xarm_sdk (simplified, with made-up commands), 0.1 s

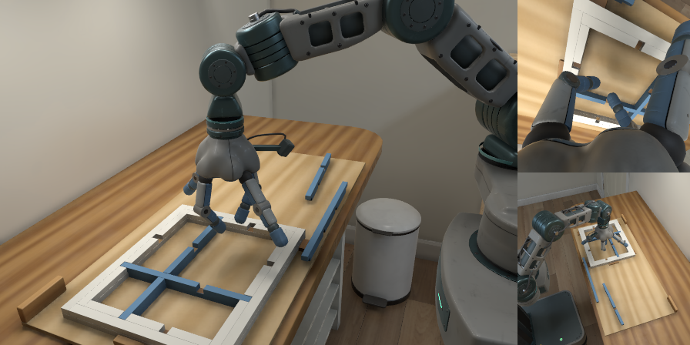R 522 18 75, 1 2 -100, 47 88 2, 24, tips 0 -22 157, 124 0 138, 0 22 157, -124 0 139. Camera 245 628 481, 31 -85 -43, -95 -32 -3
arm.set_servo_cartesian([522.3, 17.5, 75.2, 178.6, -0.1, 151.7])
arm.set_gripper_position(129)
arm.move_thumb(0.0, -21.7, 157.4)
arm.move_index(124.0, 0.0, 138.1)
arm.move_middle(0.0, 21.7, 157.1)
arm.move_ring(-123.6, 0.0, 138.6)

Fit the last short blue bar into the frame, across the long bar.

arm.set_servo_cartesian([505.3, -40.6, 75.1, 179.3, -0.1, 140.7])
arm.set_gripper_position(128)
arm.move_thumb(0.0, -21.8, 156.9)
arm.move_index(124.8, 0.0, 137.5)
arm.move_middle(0.0, 22.2, 157.4)
arm.move_ring(-123.8, 0.0, 138.2)
